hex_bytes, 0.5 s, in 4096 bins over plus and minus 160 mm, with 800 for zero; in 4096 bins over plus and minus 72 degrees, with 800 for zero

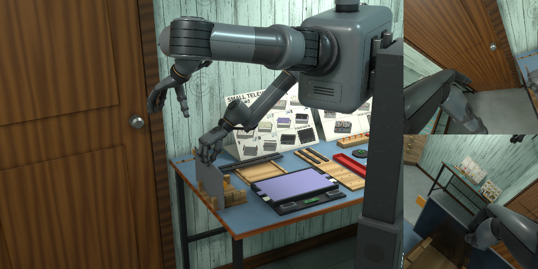R -15 806 1640, -18 98 -8, -87 -20 -46, 0, tips 17 40 123, 24 54 125, 6 53 124, -13 42 56. L -124 532 1464, 0 100 -1, 81 0 -59, 96, tips 17 13 122, 29 -106 123, 6 -107 125, -18 -107 121. Base. Camera 968, -2 39 92, 100 5 0

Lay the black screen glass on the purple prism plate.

8078385728CF80D822FFF800800800800800800800800800800800800800800800800800800000800800800800800800800800800800800800800800800
